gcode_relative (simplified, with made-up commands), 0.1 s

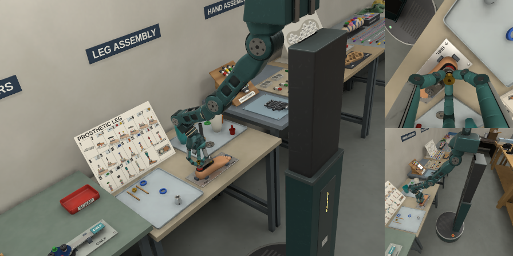R 453 52 104, 0 -1 -100, 98 20 0, 19, tips 0 -17 153, 15 9 152, -16 9 152. Base. Camera -624 991 1119, 66 -57 -50, -71 -70 -14

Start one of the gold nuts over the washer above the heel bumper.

G91 G1 X0.5 Y0.4 Z0.0 A0.1 B0.1 C-12.7 S4.2
